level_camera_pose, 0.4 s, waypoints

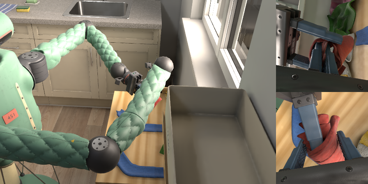R 69 790 1131, -27 93 25, 69 0 72, 59. L 67 776 1126, 71 20 -68, -18 98 11, 4. Camera 933, 1 56 83, 100 -3 0
R517698533473593525569500572059 L517694531571520432482598511004

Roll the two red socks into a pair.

R517698533473593525569500572048 L517694532571521432487598516000
